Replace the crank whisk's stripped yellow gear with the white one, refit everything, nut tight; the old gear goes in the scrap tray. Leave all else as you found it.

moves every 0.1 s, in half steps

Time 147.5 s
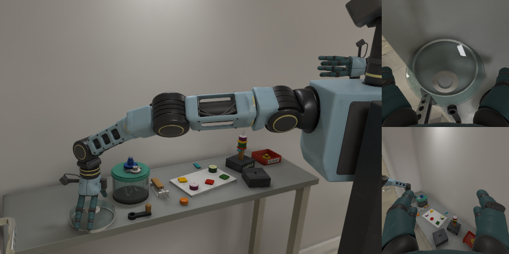C519 R619542550404507527527498596112t519434631i519566631m481566631r481434631e717595511 L431655479500600500500500600112t519594613i519406613m481406613r481593614e492563450

hold
Lt500494504i500506504m500506504r500494504
Lt500494503i500506503m500505503r500494503
Lt500494503i500506503m500506503r500494503
Lt500495503i500505503m500506503r500495503
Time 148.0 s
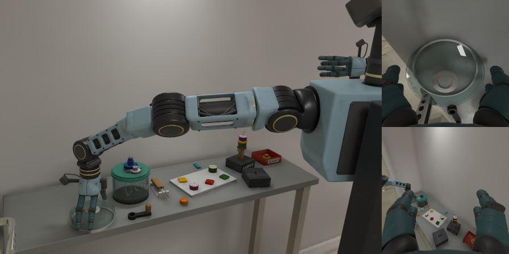C519 R619542550404507527527498596112t519434631i519566631m481566631r481434631e717595511 L431655479500600500500500600112t519582621i519417620m481414619r481583620e492563450

Lt500494504i500506504m500505503r500494504
Lt500495504i500506504m500506504r500494504
Lt500495503m500506504
Lt500495503i500505503m500505504r500495503
Lt500495503i500504503m500505503r500496503
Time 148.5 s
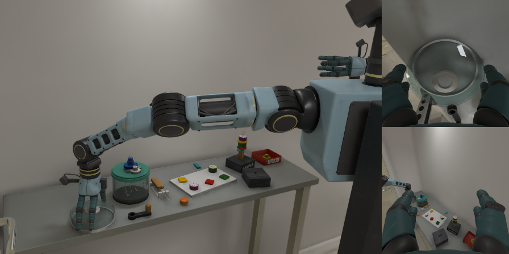C519 R619542550404507527527498596112t519434631i519566631m481566631r481434631e717595511 L431655479500600500500500600112t519576625i519423624m481422624r481577624e492563450

Li500504503m500505504r500496503
Lt500502499i500499499m500505503r500501499
Lt500497501i500505502m500505502r500495502
Lt500491504i500515506m500514505r500485506
Lt500484506i500524508m500522507r500476508
Lt500484506i500524508m500523508r500475508
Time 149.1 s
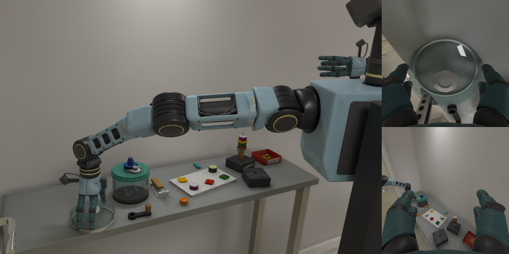C519 R619542550404507527527498596112t519434631i519566631m481566631r481434631e717595511 L431655479500600500500500600112t519572627i519427627m481427627r481574626e492563450

hold
Lm500523507
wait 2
L501490498
L503474499
L504444502
L506414505500504500500
L512390513500510500500
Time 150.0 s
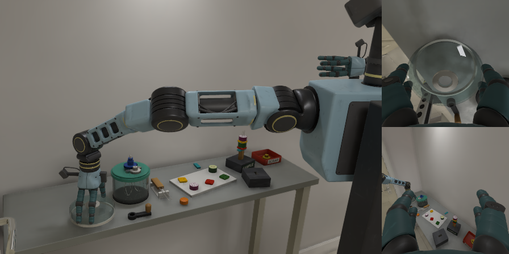C519 R618542550404507527527498596112t519434631i519566631m481566631r481434631e717595511 L431648479500600500500500600112t519572627i519427627m481427627r481573627e492557447

L518380522500516500500
L524380537500522500500
L530386547500528500500e507464477
L537398556501536498500
L542408564501540498500
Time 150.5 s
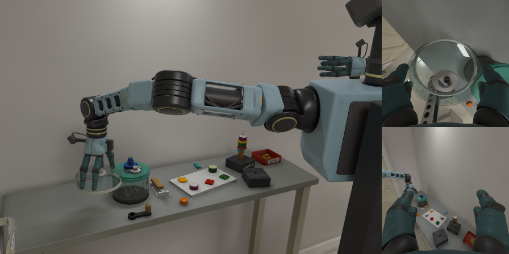C519 R619542550404507527527498596112t519434631i519566631m481566631r481434631e717595511 L435623487499600500518500598112t519572627i519427627m481427627r481573627e493546441

L543422566501542498500
L544434569500544500500
L544448569500544500500
L544458569500544500500
L545470567501542498500
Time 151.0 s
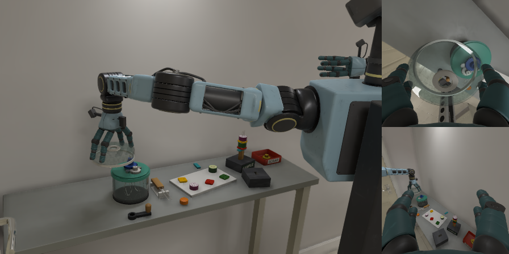C519 R619542550404507527527498596112t519434631i519566631m481566631r481434631e717595511 L444610503499600499548501588112t519572627i519427627m481427627r481573627e493547443

L545478567501542498500
L545492567501542498500
L541506565500540500500
L534530553500532500500t499485505i500522507m500521507r500476508
L524548537502522501500
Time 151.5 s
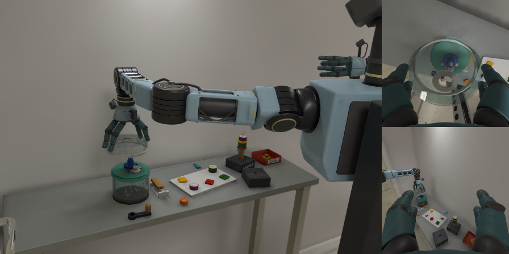C519 R619542550404507527527498596112t519434631i519566631m481566631r481434631e717595511 L452610517500600499572501569112t519572627i519427627m481427627r481573627e491556451

L514560516502512501500
L507562504
L504550497
L504534497500500500500
L504516497
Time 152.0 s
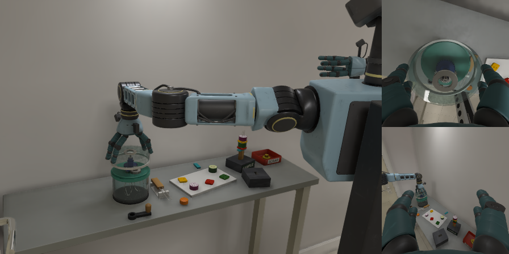C519 R619542550404507527527498596112t519434631i519566631m481566631r481434631e717595511 L454622519500600500576500565112t518571627i519427627m481427627r481573627e491559453

hold
L504500497
hold
hold
L503496499
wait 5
L504498496503500499500
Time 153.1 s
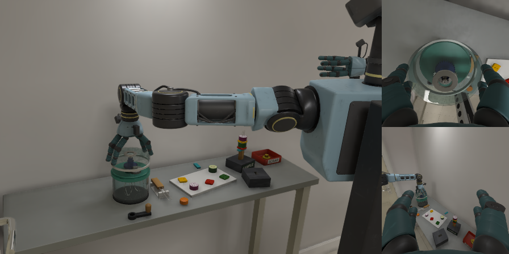C519 R619542550404507527527498596112t519434631i519566631m481566631r481434631e717595511 L454623520500600499576501565112t518571627i519427627m481427627r481573627e491559453

L504502496
L503506495
L502510496
L502512496
L503512499
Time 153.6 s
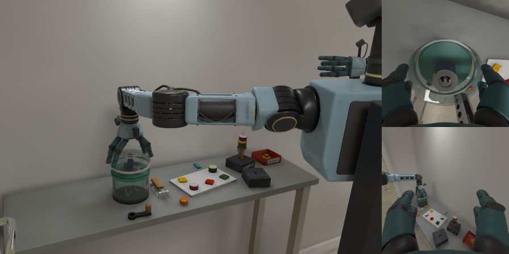C519 R619542550404507527527498596112t519434631i519566631m481566631r481434631e717595511 L454625519500600500576499565112t518571627i519427627m481427627r481573627e491559453

L504510497
L504510497
L504510497
L504512497
L503512499
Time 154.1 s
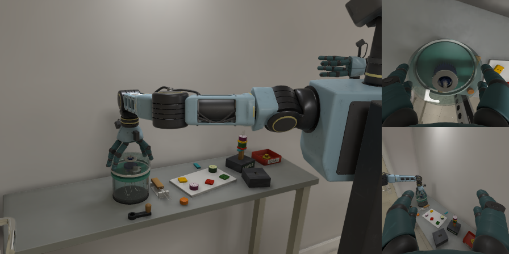C519 R619542550404507527527498596112t519434631i519566631m481566631r481434631e717595511 L454628519500600500576499565112t518571627i519427627m481427627r481573627e491560453

L503512499
L503510499
hold
L504496497
hold
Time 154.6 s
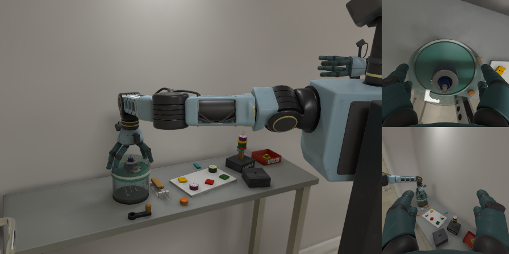C519 R619542550404507527527498596112t519434631i519566631m481566631r481434631e717595511 L454630519500600500576499565112t518571627i519427627m481427627r481573627e491561453

L501496498
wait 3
Lt500487504i500519506m500518506r500480506
L502498496t500495502i500508503m500507503r500492503
Lt500501500i500499500m500499500r500501500
Lt500503498i500498498m500498498r500503498
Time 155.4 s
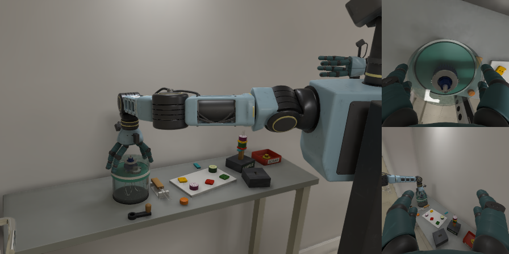C519 R619542550404507527527498596112t519434631i519566631m481566631r481434631e717595511 L454630519500600500576499565112t519571627i519426626m481426626r481573627e491561453

Lt500505497i500496497m500496497r500505497
L504496497t500517490i500484490m500485490r500516490
L503490499t500520487i500481487m500481487r500519487
L503482499i500485490m500485490
L503470499r500508494
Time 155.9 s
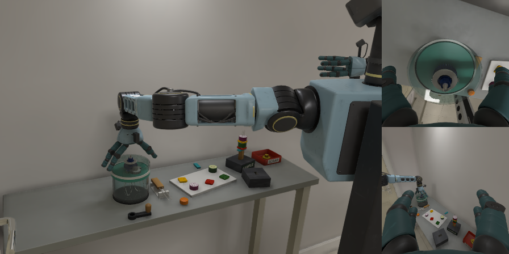C519 R619542550404507527527498596112t519434631i519566631m481566631r481434631e717595511 L454629519500600500576499565112t519590616i519410617m481411617r481589617e491560453

L504464497
L504466497
L504476497
L501486498
L501492498
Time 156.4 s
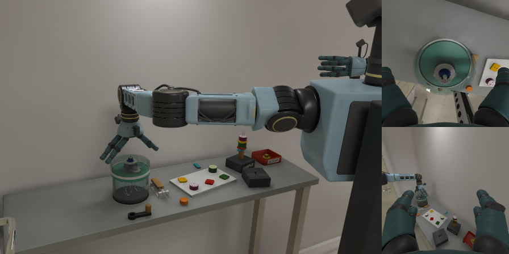C519 R619542550404507527527498596112t519434631i519566631m481566631r481434631e717595511 L454623519500600501576499565112t519593614i519405613m481405613r481595613e491559452

hold
hold
L504486496t500493505i500507505m500507505r500493505
L504476493500496500500t500487509i500514509m500514509r500486509
L507466481500484500500t500487508
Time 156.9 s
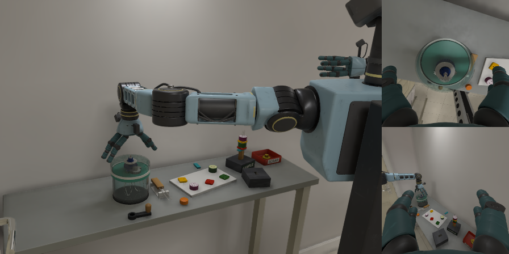C519 R619542550404507527527498596112t519434631i519566631m481566631r481434631e717595511 L454621519500600500575500566112t519584620i519414619m481414619r481586619e491558452

L513462470500472500500t500488507i500513508m500512508r500489506
L515466461500462500500t500491506i500512508m500512508r500489507
L517472457498456499500t500488507i500511507m500511507r500489507
L515482456498454499500t500488506i500512507m500514507r500488508
L515486456498456499500t500487504i500512505m500513505r500488506
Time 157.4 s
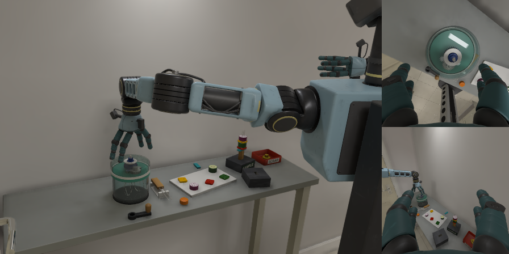C519 R619542550404507527527498596112t519434631i519566631m481566631r481434631e717595511 L457615511500600500553500585112t519566630i519430629m481431629r481570629e492548445

L515490456500456500500t500490502i500512503m500512503r500487503
L515492456500456500500t500487500i500510501m500512501r500487501
L515494456500456500500t500489500i500513500m500513500r500488500
L515496456498456499500t500489500i500512500m500512500r500489500
L515498456498456499500t500488500i500512500m500512500r500489500
